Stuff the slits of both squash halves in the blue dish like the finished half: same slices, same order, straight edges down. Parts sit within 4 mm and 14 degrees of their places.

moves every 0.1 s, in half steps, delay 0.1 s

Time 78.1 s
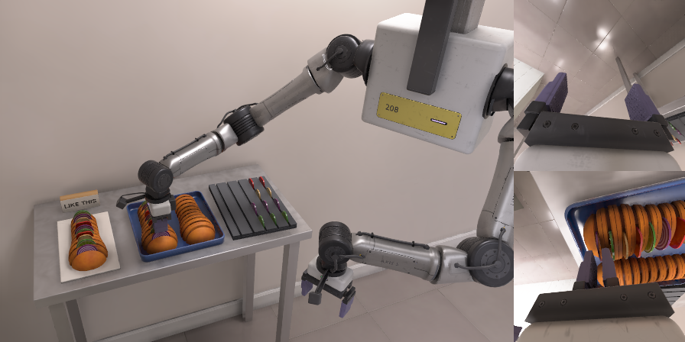C531 R435708509500600499462500593012e494648564 L548704439500600500421500562094e630662432

R568494529502542499500
R594500540500556500500
R607504547500564500500
R610506547499566498500
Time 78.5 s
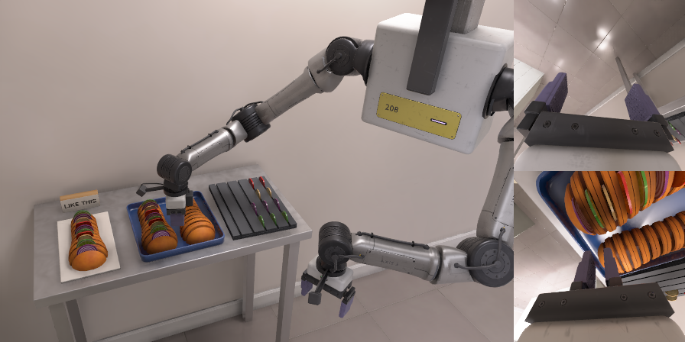C531 R450706516499600500494500600017e500651577 L548704439500600500421500562094e630662432

R610506544499566498500
R612508546500566497500e572524570
R609508545502564499500
R609508545502564499500
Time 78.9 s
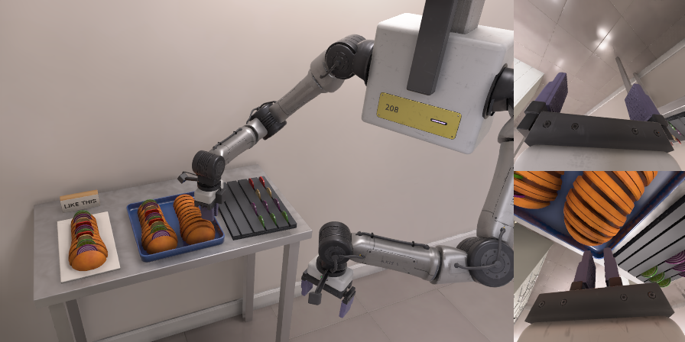C531 R473707525500600500540500591017e514657593 L548704439500600500421500562094e630662432

R610510544500566500500
R610512544500566500500
R609514545500566500500
R602514544500562500500
